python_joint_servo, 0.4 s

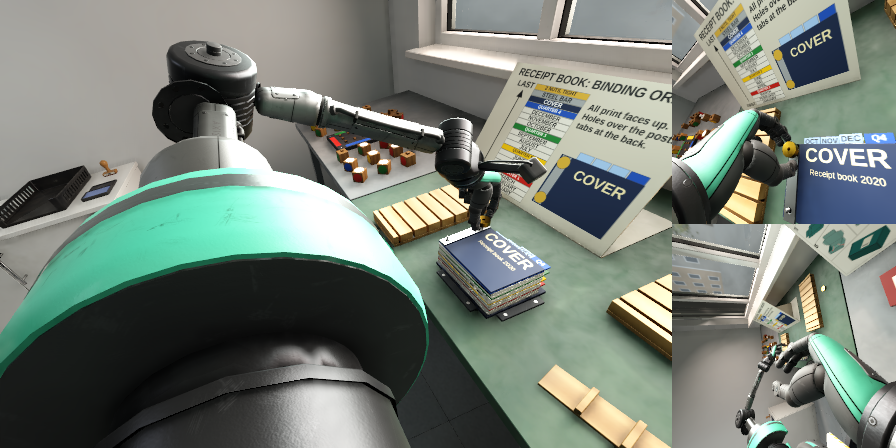R joints 114 86 -96 122 -15 45 -123, 423 -122 1137, -28 93 25, 70 38 -60, 19, tips 15 30 124, 24 64 125, 6 64 125, -10 40 66, -22 39 59. L joints 24 107 -34 115 58 -45 71, 463 488 841, -1 0 -100, -86 -51 1, 30, tips 15 -24 124, 24 -69 125, 6 -70 126, -10 -40 66, -22 -39 59. Torso joints 189. Base. Head 73 34. Camera 111 85 1248, 13 79 -60, 94 -30 -18
right.servo_j([1.992, 1.503, -1.683, 2.131, -0.255, 0.779, -2.148])
right.gripper.move(0.019)
right.move_thumb(0.015, 0.030, 0.124)
right.move_index(0.024, 0.064, 0.125)
right.move_middle(0.006, 0.064, 0.125)
right.move_ring(-0.010, 0.040, 0.066)
right.move_little(-0.022, 0.039, 0.059)
left.servo_j([0.412, 1.872, -0.594, 2.015, 1.020, -0.780, 1.239])
left.gripper.move(0.030)
left.move_thumb(0.015, -0.024, 0.124)
left.move_index(0.024, -0.069, 0.125)
left.move_middle(0.006, -0.070, 0.126)
left.move_ring(-0.010, -0.040, 0.066)
left.move_little(-0.022, -0.039, 0.059)
torso.move(0.189)
base.move(0.000, 0.000, 0.000)
head.move(1.269, 0.594)

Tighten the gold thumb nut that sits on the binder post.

right.servo_j([1.986, 1.502, -1.690, 2.129, -0.251, 0.778, -2.161])
right.move_little(-0.021, 0.039, 0.059)
left.servo_j([0.567, 1.344, -0.460, 1.925, 0.715, -1.692, 1.706])
left.gripper.move(0.029)
left.move_thumb(0.015, -0.026, 0.124)
left.move_index(0.024, -0.068, 0.125)
left.move_middle(0.006, -0.067, 0.126)
left.move_little(-0.021, -0.039, 0.059)
torso.move(0.191)
head.move(1.266, 0.595)
